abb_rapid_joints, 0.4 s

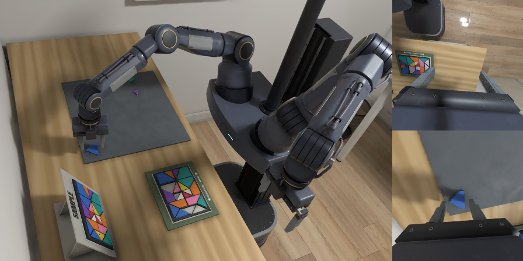R joints -8 77 12 38 -32 73 -57, 663 -68 37, 0 1 -100, -98 19 0, 54. L joints 10 1 -22 95 -17 74 -28, 330 461 273, 0 0 -100, 0 100 0, 110. Torso joints 535. Base. Camera 824 749 1000, -40 -57 -71, -89 42 16
T_ROB_R: MoveAbsJ [-7.8,76.9,11.9,37.6,-32.4,72.8,-56.6], vmax, fine, tool0;
T_ROB_R: g_MoveTo 54.0;
T_ROB_L: MoveAbsJ [9.7,0.6,-22.1,95.4,-17.4,73.9,-28.4], vmax, fine, tool0;
T_ROB_L: g_MoveTo 110.0;
Set_torso [534.9];
Set_base [0.0,0.0,0.0];

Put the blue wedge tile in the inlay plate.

T_ROB_R: MoveAbsJ [-7.5,77.8,11.7,37.1,-32.5,72.2,-56.7], vmax, fine, tool0;
